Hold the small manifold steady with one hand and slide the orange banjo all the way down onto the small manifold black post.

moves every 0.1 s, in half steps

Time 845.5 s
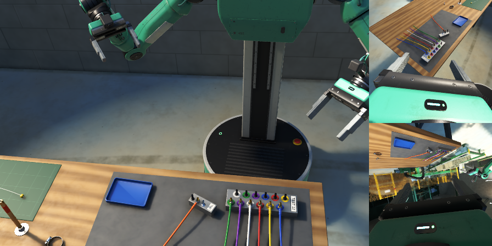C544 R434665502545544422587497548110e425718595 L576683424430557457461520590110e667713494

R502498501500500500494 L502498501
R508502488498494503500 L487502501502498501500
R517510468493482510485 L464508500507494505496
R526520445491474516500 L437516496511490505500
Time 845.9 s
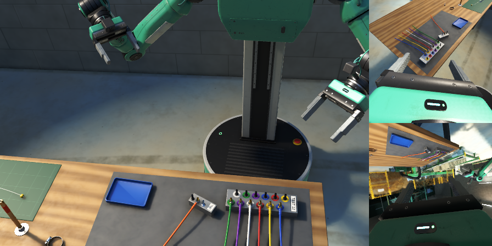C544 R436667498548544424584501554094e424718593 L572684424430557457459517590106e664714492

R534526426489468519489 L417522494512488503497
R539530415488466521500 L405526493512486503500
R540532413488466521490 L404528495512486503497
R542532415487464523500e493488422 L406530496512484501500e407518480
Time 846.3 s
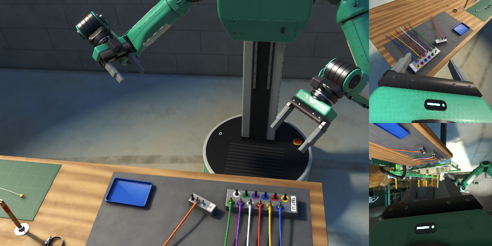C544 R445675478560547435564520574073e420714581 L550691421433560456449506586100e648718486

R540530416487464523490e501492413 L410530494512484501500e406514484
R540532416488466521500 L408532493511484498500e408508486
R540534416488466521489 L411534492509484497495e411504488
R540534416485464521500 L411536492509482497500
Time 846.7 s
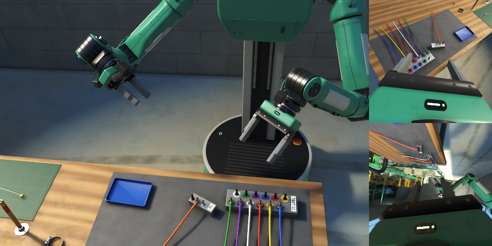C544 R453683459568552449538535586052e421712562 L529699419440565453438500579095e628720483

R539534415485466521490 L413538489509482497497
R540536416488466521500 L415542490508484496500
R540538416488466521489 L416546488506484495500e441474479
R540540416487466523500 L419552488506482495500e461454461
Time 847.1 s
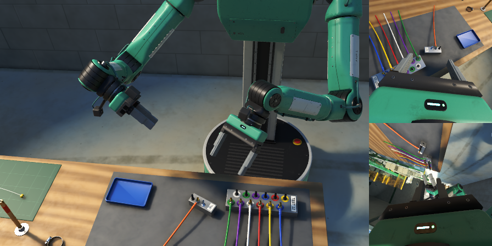C544 R460690443572558461512545588031e426708543 L512708416448570450430498571092e611717480

R539540418487466523490 L425556485506482495500e466444457
R539542418487464523500 L438558484506484495500e464446464
R538544419487466523497 L458556483506484495500e469452471
R540548421487466523500 L475548487506486495500e474460477
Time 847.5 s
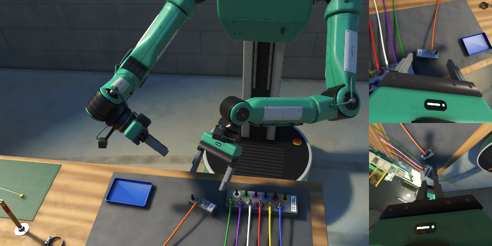C544 R469702422570567475477553581018e435702524 L497723412460575447420499560092e604706473

R539550422487466523500 L488538489503488495500e484466481
R538554427489466524500 L497522493502492497500e492478487
R539558429489466524500 L501508498
R536558440487466523500
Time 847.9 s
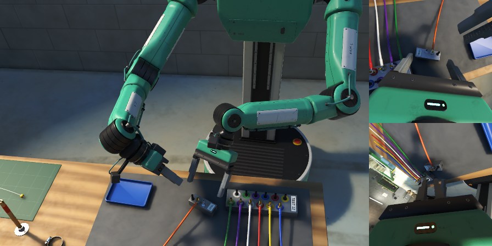C544 R477715406563576487449554567018e447692507 L496727410464577447417500556092e602702470

R528556456487466523500
R521548473488470521500
R515538489491478516500
R509522497494486508500
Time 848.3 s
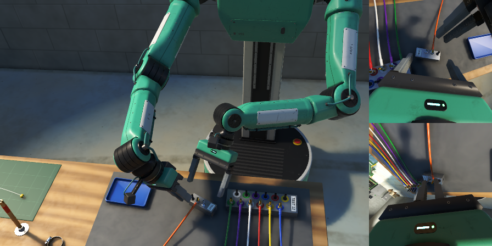C544 R481724401556583493431551552018e457685498 L496727410464577447417500556092e602702470

R504508501
hold
R502498504
hold
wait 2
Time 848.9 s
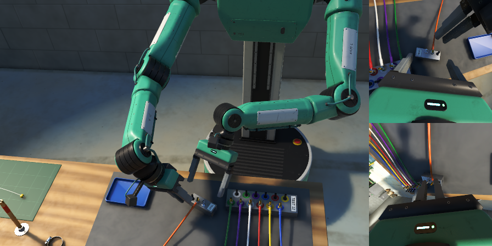C544 R481726401555583494429550549018e457685498 L496727410464577447417500556092e602702470

R505496506 L503496502
hold
R504496505 L502496504
hold
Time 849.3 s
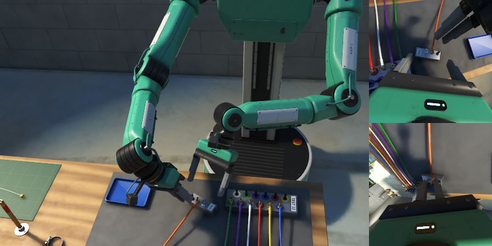C544 R481725401555583494429550549018e457685498 L496726411464577447417500556092e602702470

hold
R508518503499502502500 L501520488e501484491
R513536502499504502500 L499542477e498482492
R516538501500504500500 L496544473e491494499
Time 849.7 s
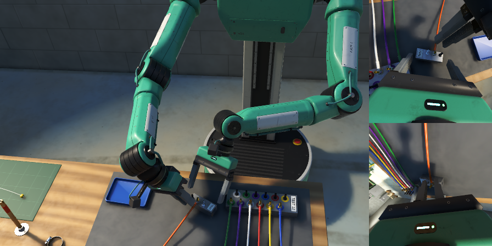C544 R483731401554584492430550551018e458687499 L496733407464577447417500556092e602699469

R516528501500504500500 L494534481
R515520503 L493524488
R513510502500502500500 L496516492
R509504501
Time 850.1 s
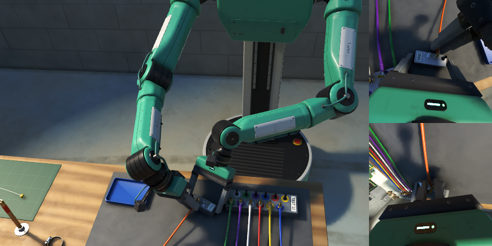C544 R485735401554584492431550552018e459690499 L494738404464577447417500556092e600700470

R503500502 L502500501
hold
L502498501500500500480
hold
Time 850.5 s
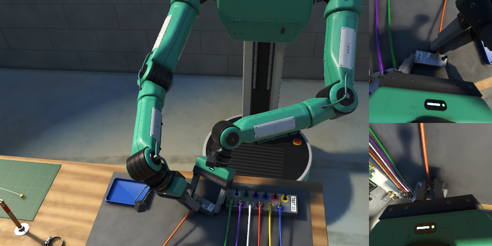C544 R485735401554584492431550552018e459690499 L494738404464577447417500556080e599700470

hold
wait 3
R502498504500500500482
hold
hold
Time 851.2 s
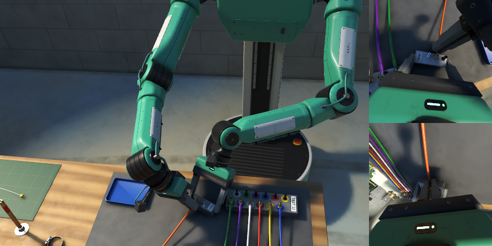C544 R485735401554584492431550552006e459690499 L494738404464577447417500556080e599700470

hold
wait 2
R502492504499500502500
R502486504498500503500
R502480504
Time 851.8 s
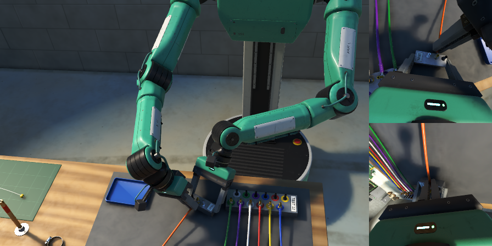C544 R485734401553584491431550552005e458690500 L494738404464577447417500556080e599700470

R502478504
R502476504497500501500
R502478504
R497484508
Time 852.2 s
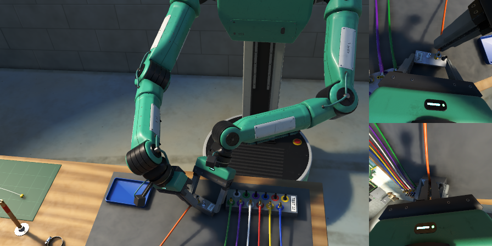C544 R485730401553584490430550551005e457690500 L494738404464577447417500556080e599700470

R492490509
R487496513
R485498514
R489502512
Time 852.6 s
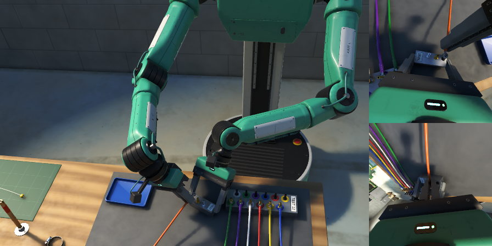C544 R482729403553584490430550551005e454691502 L494738404464577447417500556080e599700470

R494504508
hold
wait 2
R503498502
R503500502
